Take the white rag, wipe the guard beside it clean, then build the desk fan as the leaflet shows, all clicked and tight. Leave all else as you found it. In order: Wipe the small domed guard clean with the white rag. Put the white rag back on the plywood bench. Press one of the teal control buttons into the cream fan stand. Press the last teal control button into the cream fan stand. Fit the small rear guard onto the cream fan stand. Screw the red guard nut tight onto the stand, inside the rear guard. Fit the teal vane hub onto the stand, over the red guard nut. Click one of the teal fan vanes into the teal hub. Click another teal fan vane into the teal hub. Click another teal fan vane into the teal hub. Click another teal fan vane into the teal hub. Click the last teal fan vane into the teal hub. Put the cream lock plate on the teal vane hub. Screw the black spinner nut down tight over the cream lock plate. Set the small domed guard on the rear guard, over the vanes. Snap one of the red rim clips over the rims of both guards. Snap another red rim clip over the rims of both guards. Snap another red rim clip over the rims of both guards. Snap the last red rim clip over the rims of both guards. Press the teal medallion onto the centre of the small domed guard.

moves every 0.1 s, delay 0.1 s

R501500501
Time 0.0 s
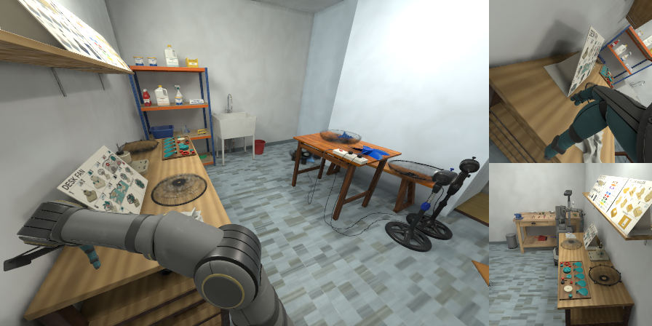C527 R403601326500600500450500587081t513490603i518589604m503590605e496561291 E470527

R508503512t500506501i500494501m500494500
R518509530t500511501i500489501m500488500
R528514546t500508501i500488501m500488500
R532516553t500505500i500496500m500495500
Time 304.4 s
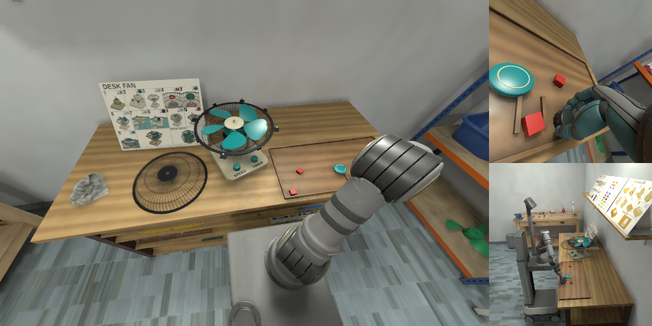C553 R629646344500600500560500580027t513518605i520557606m505558606e559554290 E491553

Rt501515496i499495498m500494497
hold
Rt501514497i499492498m500492498
hold
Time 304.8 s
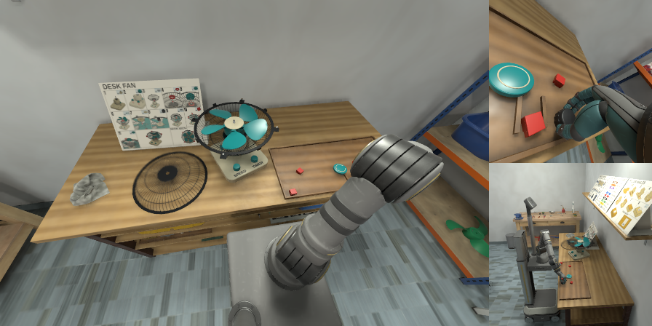C553 R629646344500600500560500580026t513520604i520558605m506559605e559554290 E491553

hold
hold
hold
R499500500
hold
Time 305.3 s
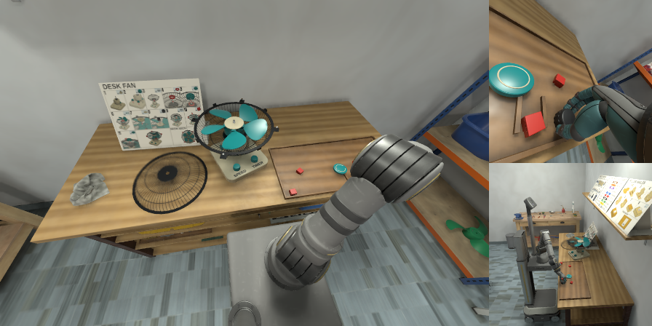C553 R629646343500600500560500580026t513519605i520557605m506558605e559554290 E491553

hold
hold
R487482506500499500500
R473466512500497500500
R458459518500496500500
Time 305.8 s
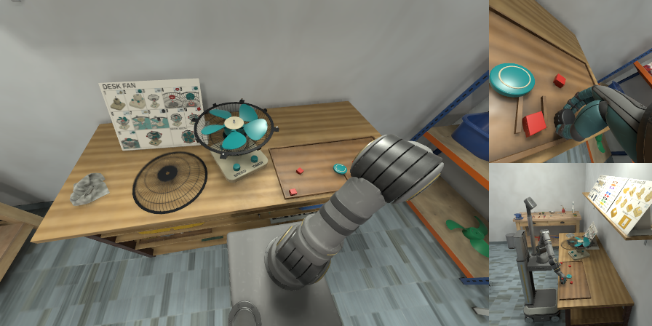C553 R626643344501600500559499581026t513519605i520557605m506558605e554552288 E491553

R451465521499495500500
R447470522499494500500
R446471523500494501500
R446471522500494501500
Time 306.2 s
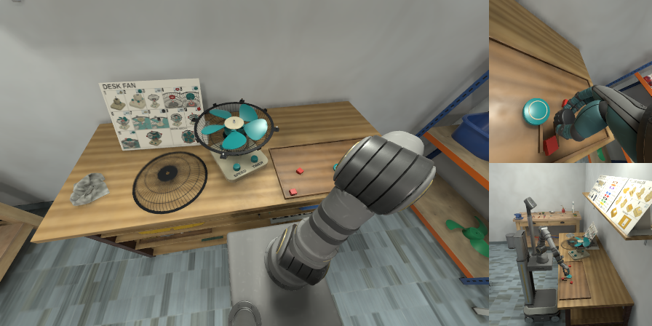C553 R609630352501600500553499585026t513519605i520557605m506558605e544547281 E491553

R445471522500494501500
R445471521500494500500
R445472521500494500500
R445472520500494500500
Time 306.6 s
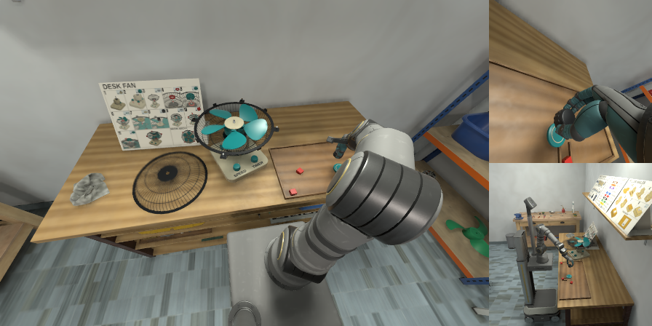C553 R589619360501600500547499588026t513519605i520557605m506558605e539546272 E491553

R444472519499494501500
R444471518499494501500
R444471517500493501500
R444471516500493500500
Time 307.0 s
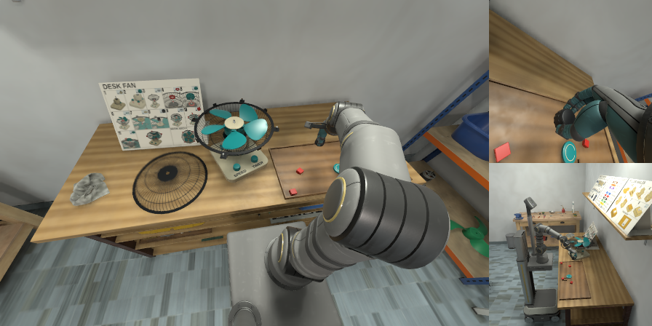C553 R569609366501600500540500592026t513519605i520557605m506558605e536546268 E491553

R444472515500494500500
R443473514500494501500
R442475514500494501500
R441479513500493501500
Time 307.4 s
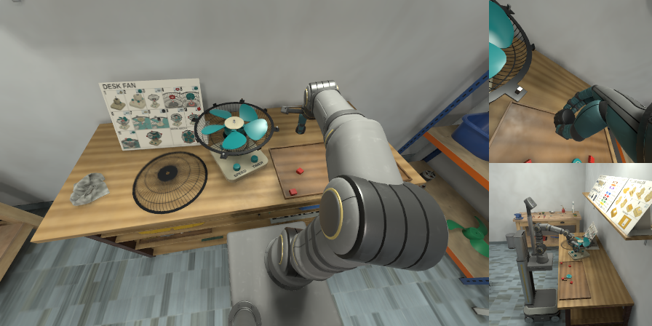C553 R548599372501600500533500594026t513519605i520557605m506558605e535546268 E491553

R438485513500493500500
R437491511500493500500
R436494510500493500500
R437496510500493501500
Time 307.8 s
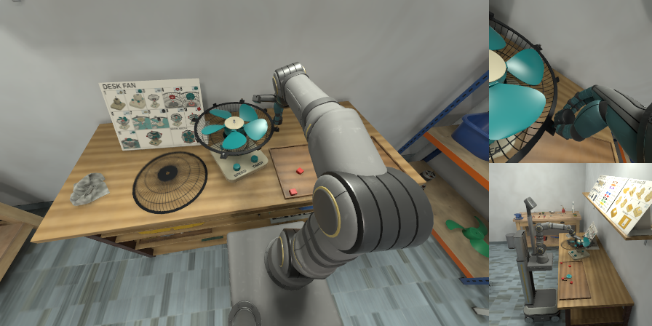C553 R526594376501600500525500597026t513519605i520557605m506558605e534546273 E491553

R436498509500493501500
R436499509500493501500
R438499508500493500500
R452500506500495500500
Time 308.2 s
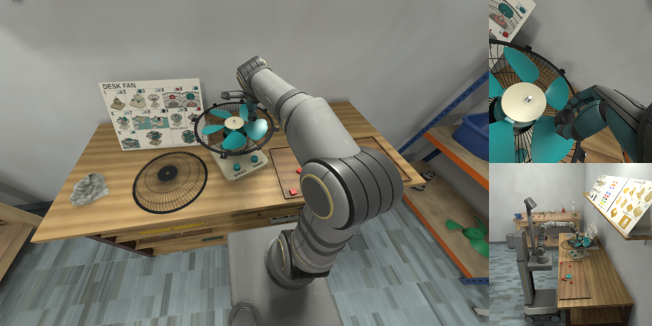C553 R502593379501600500516500599026t513519605i520557605m506558605e531547282 E491553

R468501504500496500500
R484501502
R493500502
hold
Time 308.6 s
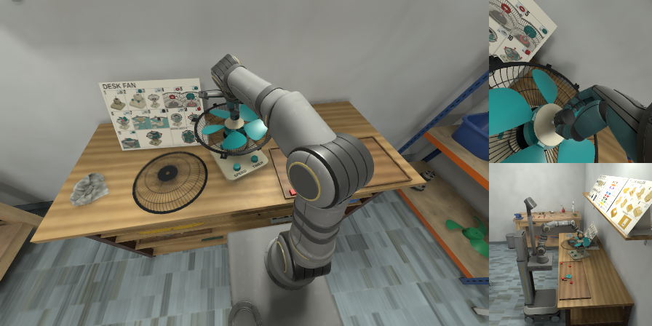C553 R491593380501600500512500599026t513519605i520557605m506558605e530548286 E491553

hold
R501499500501500501500
hold
Rt502514497i499494499
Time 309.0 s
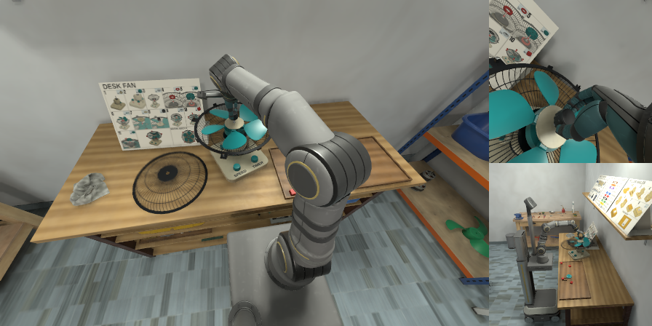C553 R490593380500600500512500599026t513519605i520557605m506558605e530548286 E491553

hold
hold
hold
hold
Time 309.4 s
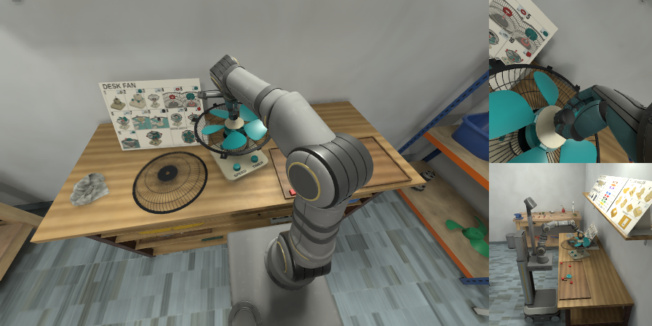C553 R490593380500600501512499599026t514520605i520557605m506558605e530548286 E491553

hold
R501500500
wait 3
R502502501
R503505500499500500500
R503507500
R501507500
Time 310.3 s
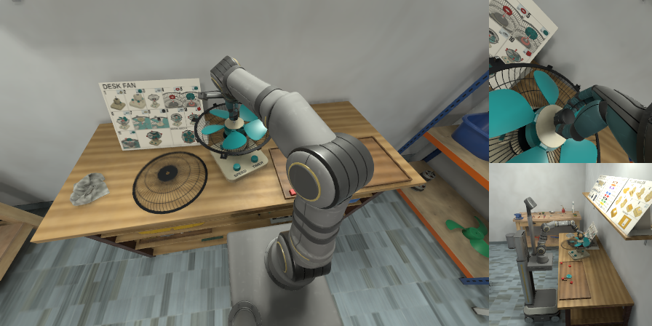C553 R491594380500600500512500599026t514520605i520557605m506558605e530548286 E491553

R501506501
R501505501
R501504501
R500503500
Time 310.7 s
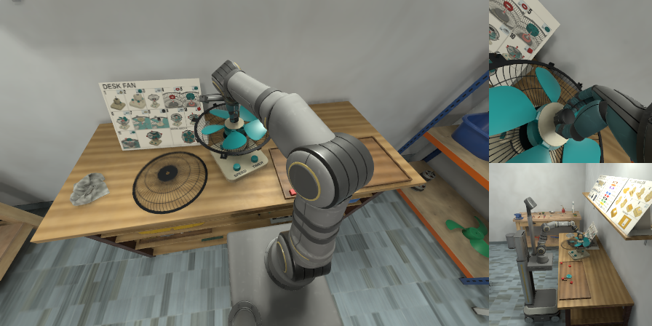C553 R491596380500600500512500599026t514520605i520557605m506558605e530548286 E491553

R500503500
hold
hold
hold
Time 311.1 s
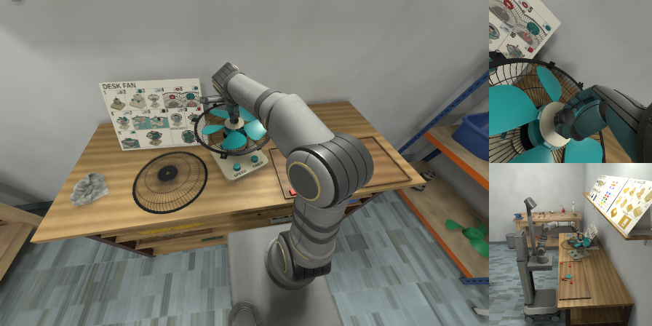C553 R491597380500600500512500599026t514520605i520558606m506558605e530548286 E491553

R501501500500503500500t500513497i499493498m499492497
R501502500500506500500
R501502500500512500500
R501501500500518500500
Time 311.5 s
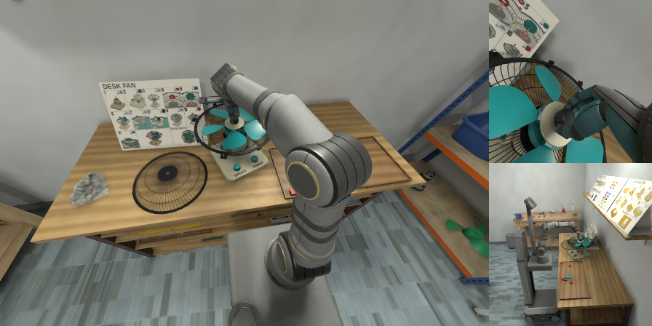C553 R491598380500600500518500598025t513520605i520557605m505558605e529548287 E491553

R501501500500522500500
R501501500500523500500
R501501499500522500500e494506515
R501501499500522499500
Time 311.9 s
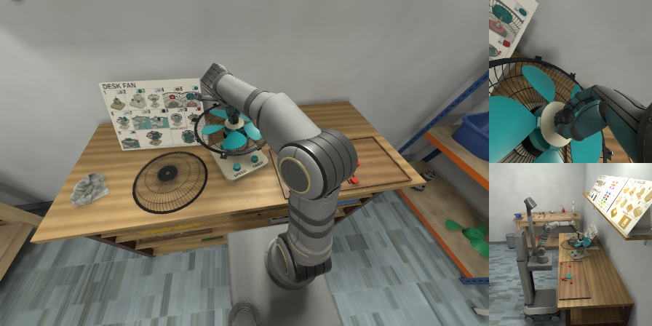C553 R491598380500600500544500590025t513520605i520557605m505558605e527550291 E491553

R501501499500522499500
R501501499500522500500
R501501499500518500500
R501501499499512500500
